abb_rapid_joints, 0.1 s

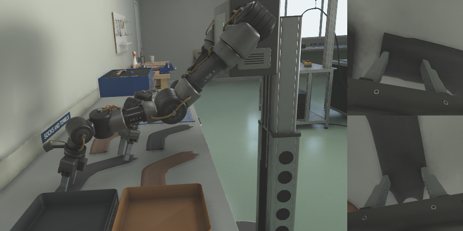R joints 34 -11 -39 63 -33 -73 46, 562 87 843, 30 17 -94, 49 -87 0, 59. L joints 43 -2 17 47 20 -68 -37, 716 328 844, 34 -2 -94, -6 -100 0, 60. Torso joints 856. Base. Camera 338 1214 1321, 0 -96 -27, -100 1 -5
T_ROB_R: MoveAbsJ [33.6,-11.1,-39.2,63.0,-33.3,-73.3,45.5], vmax, fine, tool0;
T_ROB_R: g_MoveTo 59.5;
T_ROB_L: MoveAbsJ [43.2,-2.0,17.1,46.6,20.0,-67.8,-36.6], vmax, fine, tool0;
T_ROB_L: g_MoveTo 60.2;
Set_torso [856.0];
Set_base [0.0,0.0,0.0];

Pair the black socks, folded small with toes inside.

T_ROB_R: MoveAbsJ [33.7,-11.1,-39.6,62.5,-33.0,-72.9,45.5], vmax, fine, tool0;
T_ROB_L: MoveAbsJ [43.1,-2.0,17.3,46.5,19.9,-67.6,-36.5], vmax, fine, tool0;
